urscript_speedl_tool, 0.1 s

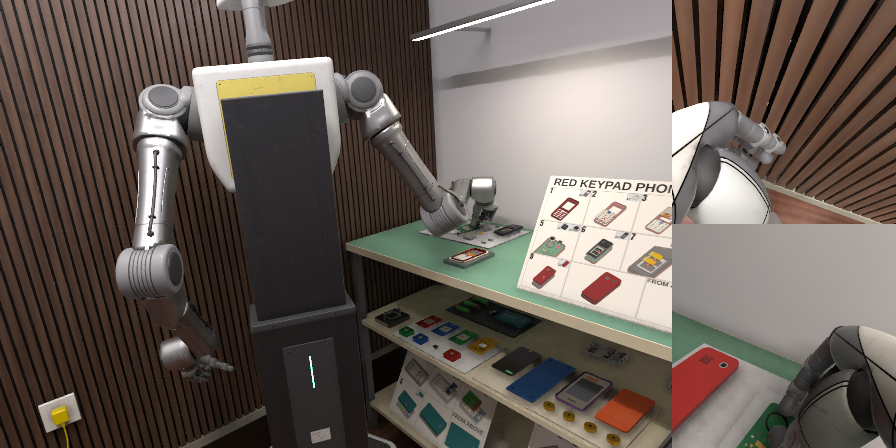R 488 449 1534, -23 90 37, 74 -8 67, 4, tips 17 36 122, 18 64 124, 7 48 73, -11 44 64. L -434 696 1115, 57 66 49, 81 -36 -46, 104, tips 9 10 133, 25 -112 135, 6 -113 135, -11 -113 131. Base. Camera 1319, -3 25 97, 99 11 0

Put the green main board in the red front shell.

speedl(in_tool([0.033, 0.031, 0.009, 0.07, -0.30, -0.09]), a=5) # right
rq_move(255) # right
set_thumb([0.000, 0.000, 0.000]) # right
set_index([0.000, 0.000, 0.000]) # right
set_middle([0.000, 0.000, 0.000]) # right
set_ring([0.000, 0.000, 0.000]) # right
speedl(in_tool([0.000, 0.000, 0.000, 0.00, 0.00, 0.00]), a=5) # left
rq_move(0) # left
set_thumb([0.000, 0.000, 0.000]) # left
set_index([0.000, 0.000, 0.000]) # left
set_middle([0.000, 0.000, 0.000]) # left
set_ring([0.000, 0.000, 0.000]) # left
set_base([0.000, 0.000, 0.00])
